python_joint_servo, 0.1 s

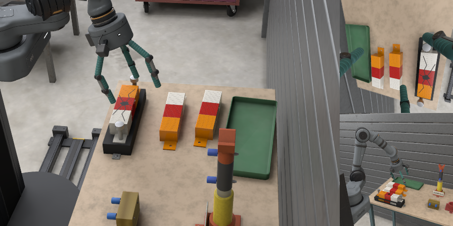R joints -22 68 7 127 13 33 157, 495 -161 215, 36 -11 -93, -71 -68 -19, 128. Torso joints 727. Base. Camera 771 -1343 1084, -12 78 -62, 99 14 -2
arm.servo_j([-0.391, 1.184, 0.124, 2.210, 0.228, 0.572, 2.745])
arm.gripper.move(0.128)
torso.move(0.727)
base.move(0.000, 0.000, 0.000)

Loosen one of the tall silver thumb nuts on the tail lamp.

arm.servo_j([-0.384, 1.175, 0.143, 2.200, 0.192, 0.586, 2.752])
arm.gripper.move(0.088)
